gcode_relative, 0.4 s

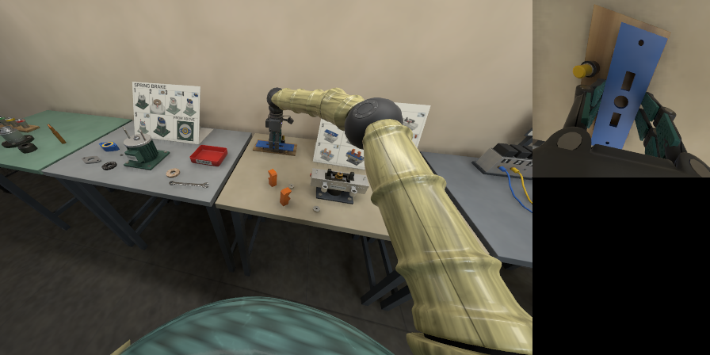R 939 172 37, 0 0 -100, -100 -2 0, 60. Base. Camera 132 20 532, 72 18 -67, 24 -97 0

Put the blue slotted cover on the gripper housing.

G91 G1 X0.1 Y-0.5 Z6.3 A0.0 B0.2 C0.0 S49.7
